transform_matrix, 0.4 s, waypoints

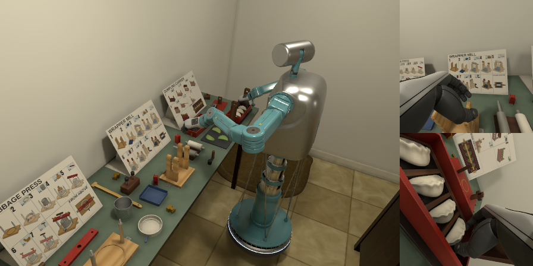R 402 -490 43, -1 -44 -90, 100 -2 0, 21, tips 15 22 125, 15 71 125, 6 44 75. L 449 346 276, 25 -44 -87, -87 -49 0, 28, tips 15 -25 125, 21 -67 125, 4 -68 125. Base. Camera -128 1557 1175, 33 -76 -56, -90 -44 7
right matrix: 0.019 1.000 -0.009 0.402 0.897 -0.021 -0.441 -0.490 -0.442 0.000 -0.897 0.043; gripper: 0.021; thumb: 0.015 0.022 0.125; index: 0.015 0.071 0.125; middle: 0.006 0.044 0.075
left matrix: 0.429 -0.869 0.245 0.449 -0.751 -0.494 -0.438 0.346 0.502 0.004 -0.865 0.276; gripper: 0.028; thumb: 0.015 -0.025 0.125; index: 0.021 -0.067 0.125; middle: 0.004 -0.068 0.125
base: 0.000 0.000 0.000

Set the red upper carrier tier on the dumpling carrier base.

right matrix: 0.019 1.000 -0.009 0.404 0.897 -0.021 -0.441 -0.489 -0.441 0.000 -0.897 0.077; gripper: 0.012; thumb: 0.015 0.030 0.123; index: 0.015 0.066 0.124; middle: 0.006 0.044 0.074
left matrix: 0.384 -0.895 0.228 0.462 -0.790 -0.446 -0.421 0.302 0.479 -0.018 -0.878 0.249; gripper: 0.026; thumb: 0.015 -0.026 0.125; index: 0.021 -0.068 0.125; middle: 0.004 -0.067 0.125
